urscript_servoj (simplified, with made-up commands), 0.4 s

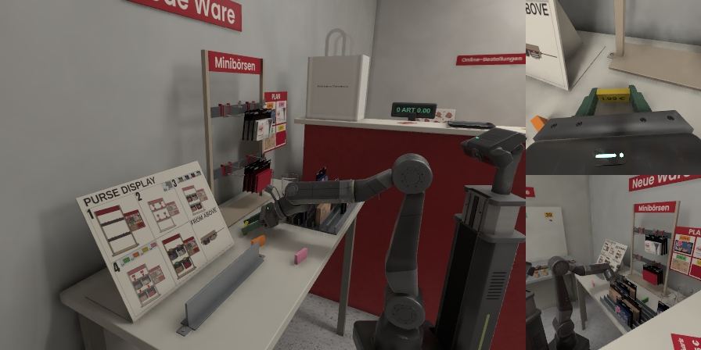R joints 24 11 89 39 27 -46, 575 -213 20, 86 -7 -50, -8 -100 0, 56. Torso joints 144. Base. Camera 534 813 524, -2 -96 -29, -100 2 1
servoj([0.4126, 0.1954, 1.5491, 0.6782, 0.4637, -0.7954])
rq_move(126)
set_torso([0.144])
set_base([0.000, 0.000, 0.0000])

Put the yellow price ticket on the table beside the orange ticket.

servoj([0.4109, 0.1959, 1.5497, 0.6772, 0.4621, -0.7939])
rq_move(85)
set_base([0.000, 0.000, 0.0002])
